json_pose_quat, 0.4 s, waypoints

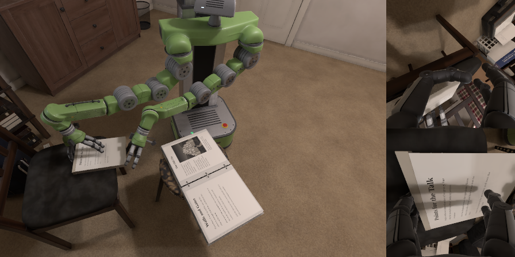R 312 -736 509, 21 20 -96, 4 98 21, 126, tips 19 -75 146, 18 74 147, -18 74 147, -18 -74 146. L 385 -543 478, 45 -58 -68, 85 4 53, 32, tips 18 69 147, 18 21 107, -18 -64 146, -18 58 147. Camera 984 -425 1406, -59 21 -78, 29 95 4
{"right": {"position": [0.312, -0.736, 0.509], "rotation": [0.101, 0.031, 0.989, 0.105], "gripper": 0.126, "thumb": [0.019, -0.075, 0.146], "index": [0.018, 0.074, 0.147], "middle": [-0.018, 0.074, 0.147], "ring": [-0.018, -0.074, 0.146]}, "left": {"position": [0.385, -0.543, 0.478], "rotation": [0.398, 0.694, 0.600, -0.021], "gripper": 0.032, "thumb": [0.018, 0.069, 0.147], "index": [0.018, 0.021, 0.107], "middle": [-0.018, -0.064, 0.146], "ring": [-0.018, 0.058, 0.147]}}

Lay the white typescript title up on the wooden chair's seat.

{"right": {"position": [0.312, -0.745, 0.507], "rotation": [0.100, 0.032, 0.987, 0.120], "gripper": 0.111, "thumb": [0.019, -0.053, 0.152], "ring": [-0.018, -0.049, 0.152]}, "left": {"position": [0.386, -0.533, 0.486], "rotation": [0.405, 0.672, 0.619, -0.020], "middle": [-0.018, -0.058, 0.148], "ring": [-0.018, 0.057, 0.147]}}
